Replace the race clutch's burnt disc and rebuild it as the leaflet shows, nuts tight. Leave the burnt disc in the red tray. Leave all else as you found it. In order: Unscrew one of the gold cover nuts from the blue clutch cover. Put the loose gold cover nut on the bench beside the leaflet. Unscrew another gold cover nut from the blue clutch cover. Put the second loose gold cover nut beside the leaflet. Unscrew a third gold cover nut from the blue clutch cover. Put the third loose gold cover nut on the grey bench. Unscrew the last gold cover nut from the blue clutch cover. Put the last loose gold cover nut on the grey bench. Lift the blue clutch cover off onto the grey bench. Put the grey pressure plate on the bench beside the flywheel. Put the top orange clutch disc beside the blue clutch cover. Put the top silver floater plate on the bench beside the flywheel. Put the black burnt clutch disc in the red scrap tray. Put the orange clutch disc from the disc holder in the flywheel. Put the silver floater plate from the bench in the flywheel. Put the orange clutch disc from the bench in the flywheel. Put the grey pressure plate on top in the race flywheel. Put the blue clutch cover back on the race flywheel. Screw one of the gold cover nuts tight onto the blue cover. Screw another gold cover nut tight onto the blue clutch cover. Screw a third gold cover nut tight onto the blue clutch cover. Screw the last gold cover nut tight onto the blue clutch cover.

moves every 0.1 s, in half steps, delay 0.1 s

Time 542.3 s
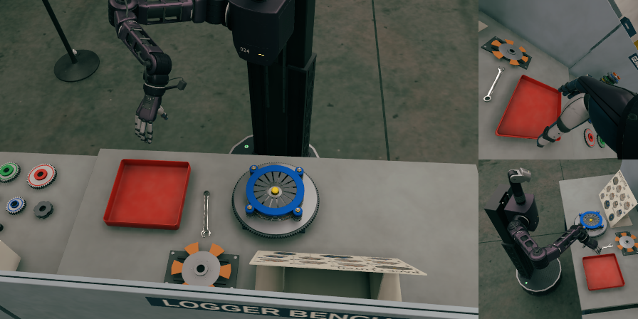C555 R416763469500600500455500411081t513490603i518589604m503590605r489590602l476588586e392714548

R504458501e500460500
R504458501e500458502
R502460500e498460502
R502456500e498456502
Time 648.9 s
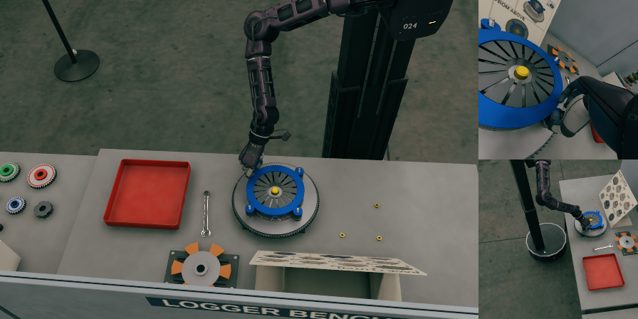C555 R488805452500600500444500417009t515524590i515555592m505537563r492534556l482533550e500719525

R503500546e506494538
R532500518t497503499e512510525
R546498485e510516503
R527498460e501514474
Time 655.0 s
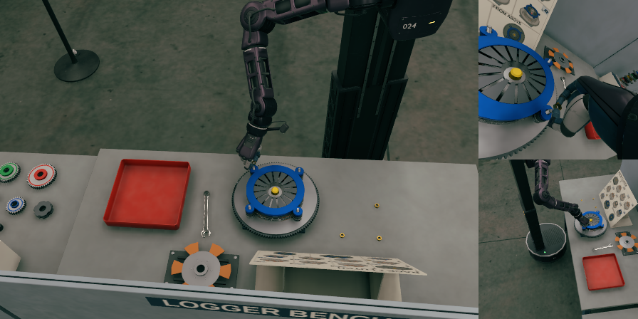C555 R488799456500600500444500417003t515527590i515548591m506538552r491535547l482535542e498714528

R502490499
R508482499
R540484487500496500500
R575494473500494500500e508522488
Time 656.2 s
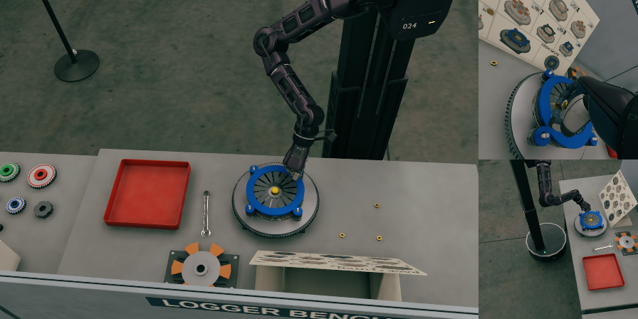C555 R526798441499600500452500412003t515527590i515548591m506538552r491535547l482535542e507731520

R598508465499492498500e549552460
R593516469499494498500e553550465
R577534477
R563550486500498500500
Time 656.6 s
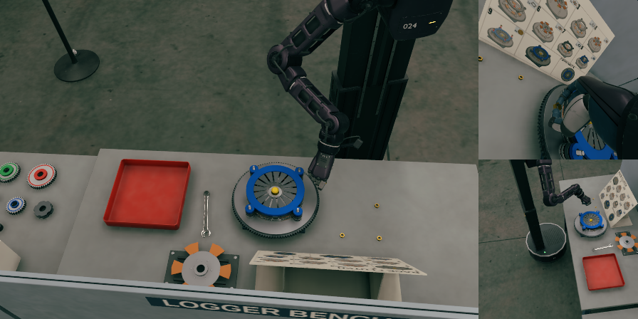C555 R545801434500600500456500410003t515527590i515548591m506538552r491535547l482535542e519744512

R551566493
R544570498
R540576499
R536576499
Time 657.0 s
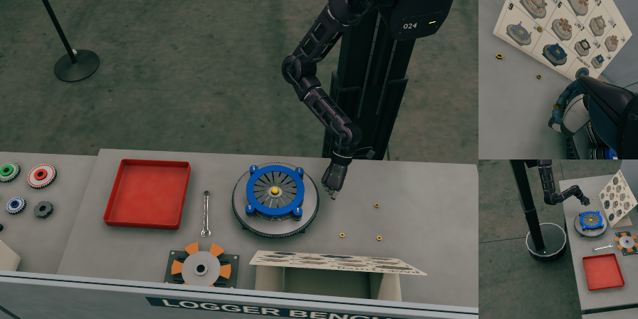C555 R554815433500600500456500410003t515527590i515548591m506538552r491535547l482535542e530751510

R526578501
R515572501t500508497i502491495r500501500e535516486
R509554501
R504530499
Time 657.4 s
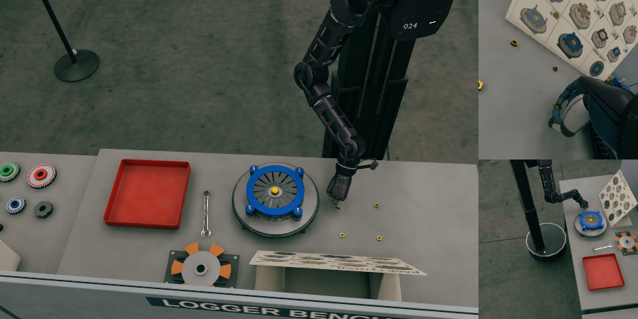C555 R558828433500600500456500410003t514527590i516548591m506538552r491536547l482535542e538754508

hold
hold
R503500501
hold
hold
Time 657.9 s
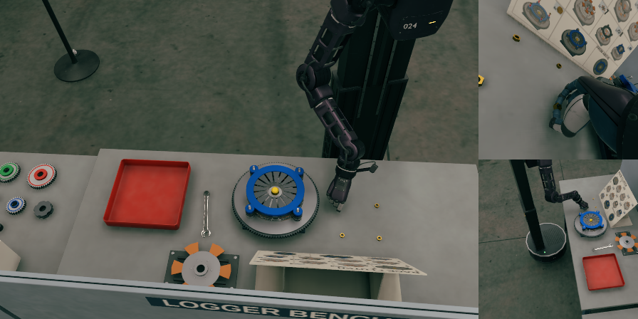C555 R558830433500600500456500410003t513527590i516547591m506538552r491536547l482535542e539755507

hold
Rt502506497i501494496
Rt501502499i500498499
Rt500499500i500501500
Rt499497500i499503500
Rt499495500i499505500
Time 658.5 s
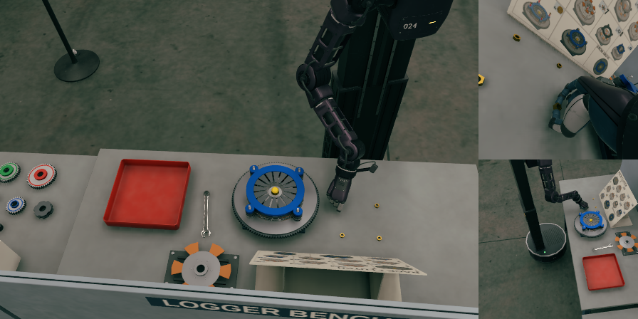C555 R558830433500600500456500410004t514526590i516548591m506538552r491536547l482535542e539755507

Rt500492500i499510500m500499504r500498502l500499503
Rt501496500i499508500m500498506r500499503
Rt501499500i499505500m500499507r500498506l501498505
Ri499501500m500500505l500499502
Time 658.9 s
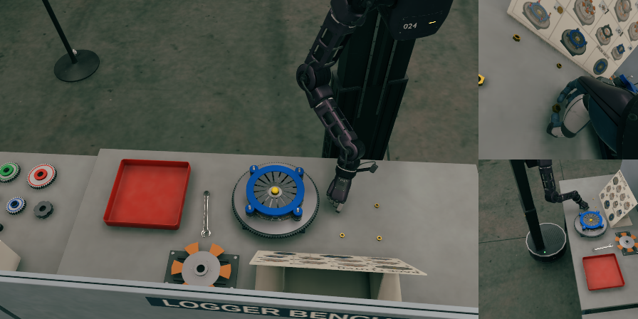C555 R558830433500600500456500410015t513519590i515557592m506537556r492535549l482534544e539755507

Rm500500504r500500503l501498503
Rr500500502
Rr500500502l501499502
Rl500500501
R502496499
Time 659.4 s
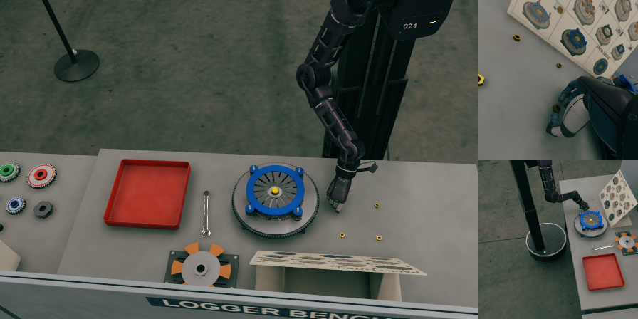C555 R558830433500600500456500410014t514521590i514558591m506536562r492534555l482532549e539755507

R502494499l500501501
R500486500m500501501
R500478500
R500462500
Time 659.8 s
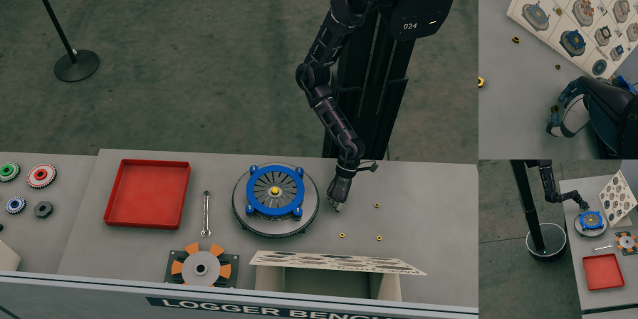C555 R558828433500600500456500410014t514521590i514558591m506536562r492534555l482533550e538755508

R503450501
R503462501
hold
hold
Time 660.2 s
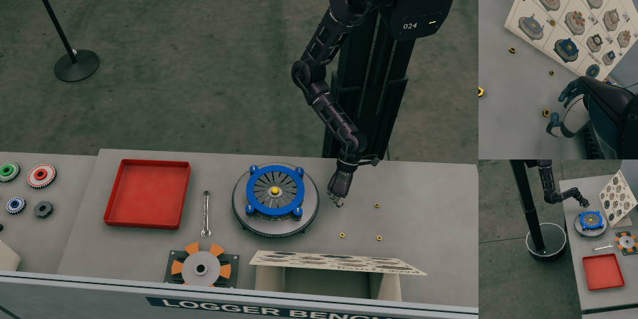C555 R558821433500600500456500410014t514521590i514558591m506537563r492534555l482533550e535753509

R502500499
hold
R502484499
R502456499
R502432499e471486503
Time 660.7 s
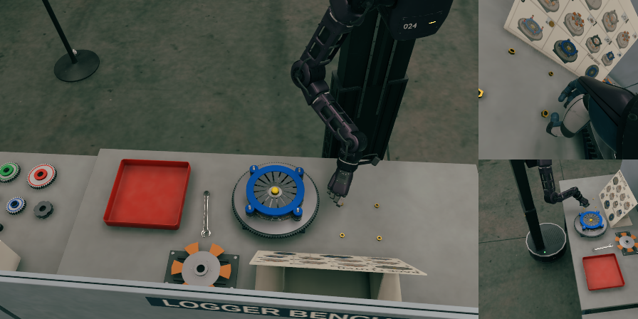C555 R558819433500600500456500410014t514521590i514558591m506537563r492534555l482533550e535753509

R503424501e468484500
R502438499
R502466499
hold
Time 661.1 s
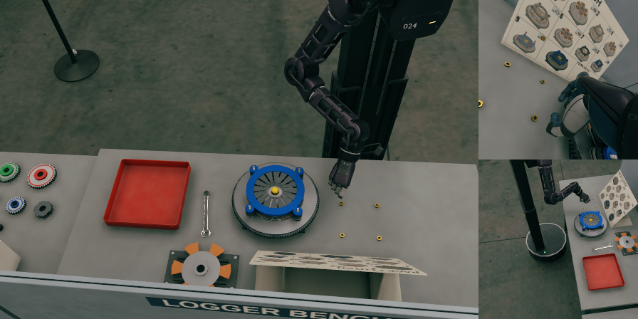C555 R558806433500600500456500410014t514521590i514558591m506537563r492534555l482533550e530751510

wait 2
Rt500500501i500501502
Rt501495507i499507508m499500509r500499504l500500501
Rt500484513i500519513m498512529r499501522l501498512
Rt502473512i502525511m498531540r497523543l499508532
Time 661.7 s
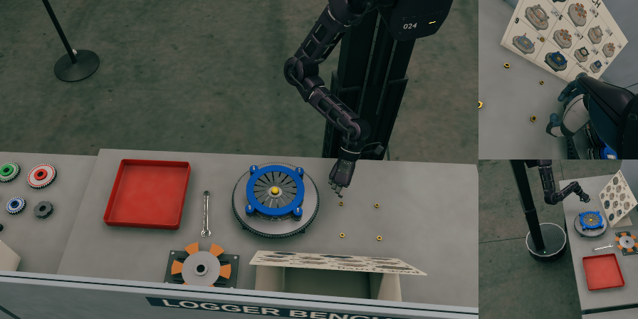C555 R558806433500600500456500410024t514515597i513566600m505537573r491532561l482532553e529750510

Rt500474506i504521505m499549532r498551542l495534540
Rt498483501m500538515r499551525l493552525
Ri502505499m500526502r500531506l495544506
Rr500514498l499524496
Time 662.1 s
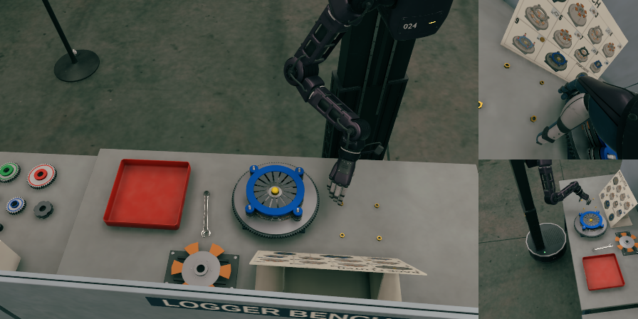C555 R558806433500600500456500410081t513490603i517587605m504584606r490582603l476577590e529750510

Rr500508499l500509496
hold
R497496503500498500500t500507501i500493501m500495500r500496500l500501500
R479476519501488497500r500496500l500498502
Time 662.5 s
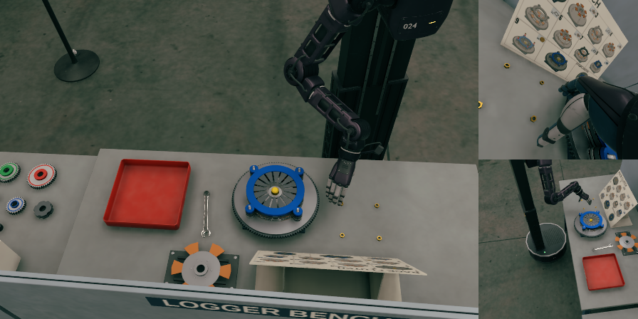C555 R558806433500600500456500410081t512490603i517589604m503589605r489590602l476585587e529750510

R458452535502476495500m500494500r500496500
R443438547503468492500t500505501i500498500m500499500r500497500
R439434549503464492500t500501500m500498500
R441440546503464492500
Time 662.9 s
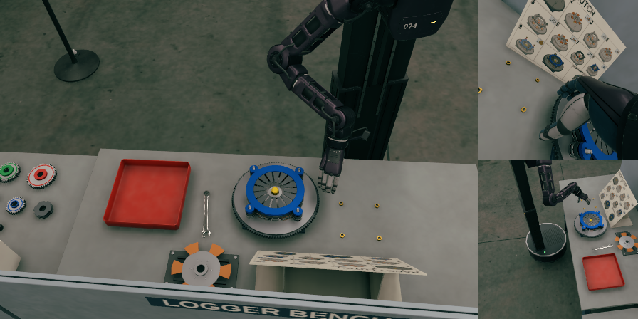C555 R548795441504600502474503403072t513498605i517581605m503584605r490583603l476583589e511736515

R437448541503468492500m500498500
R426464535502478495500
R412480527
R400494523502498499500
